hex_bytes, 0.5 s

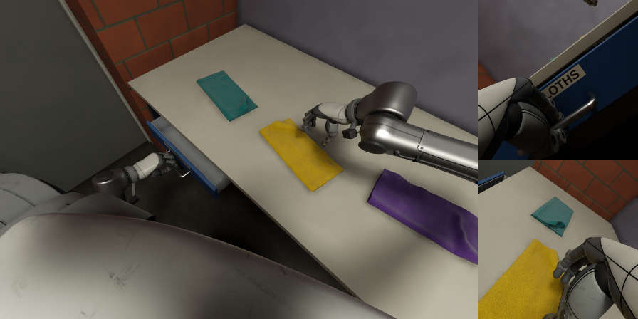R 242 498 401, 0 100 1, -53 -1 85, 54, tips 13 16 134, 25 86 136, 7 86 136, -11 86 131. L -272 712 404, 38 85 37, -60 53 -60, 0, tips 19 -49 131, 24 -58 135, 6 -55 133, -11 -58 132. Base. Head 22 58. Camera 1431, 0 85 53, 100 0 0

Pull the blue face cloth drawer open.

8008008008008008007C48008008008008008008008008008008008007FEA1C6B5800800800FFF800800800800800800800800800800800800800800800800800
